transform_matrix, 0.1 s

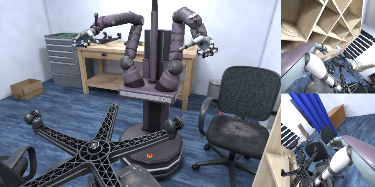R 438 -274 1192, 72 51 -47, 50 -85 -16, 114, tips 15 -25 137, 24 109 141, 6 109 141, -8 31 72, -22 31 64. L 510 341 1208, 85 -42 -31, -45 -89 -2, 114, tips 15 25 137, 24 -109 141, 6 -109 141, -9 -32 70, -22 -32 63. Camera 1365 404 1370, -86 -32 -41, -34 94 0
right matrix: 0.484 0.496 0.721 0.438 0.121 -0.854 0.506 -0.274 0.867 -0.158 -0.473 1.192; gripper: 0.114; thumb: 0.015 -0.025 0.137; index: 0.024 0.109 0.141; middle: 0.006 0.109 0.141; ring: -0.008 0.031 0.072; little: -0.022 0.031 0.064
left matrix: 0.272 -0.450 0.850 0.510 -0.154 -0.893 -0.423 0.341 0.950 -0.016 -0.313 1.208; gripper: 0.114; thumb: 0.015 0.025 0.137; index: 0.024 -0.109 0.141; middle: 0.006 -0.109 0.141; ring: -0.009 -0.032 0.070; little: -0.022 -0.032 0.063

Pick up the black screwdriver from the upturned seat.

right thumb: 0.015 -0.024 0.137; ring: -0.009 0.032 0.070
left matrix: 0.287 -0.474 0.832 0.513 -0.190 -0.880 -0.436 0.337 0.939 -0.033 -0.342 1.201; gripper: 0.101; thumb: 0.015 0.014 0.139; index: 0.024 -0.097 0.141; middle: 0.006 -0.097 0.141
